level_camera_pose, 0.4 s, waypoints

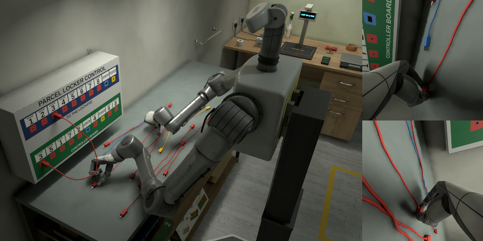R -101 1013 1457, 29 77 57, -89 0 45, 1, tips 17 39 134, 17 64 135, 7 48 74, -11 43 66. L -335 1013 1008, -30 76 -57, 88 1 -47, 1, tips 17 -38 134, 17 -64 135, 6 -47 76, -11 -44 67. Base. Camera 1028, 2 56 83, 100 -3 0
R475753614529577557411500545001t500500500i500500500m500500500r500500500 L416753502470576443588501453001t500500500i500500500m500500500r500500500 B500500500

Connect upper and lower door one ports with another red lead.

R479744611527577558411497545000t502517495i502484494m500500495r500502495 L421745500469577444588501452000t501485494i502515495m500500495r500499496
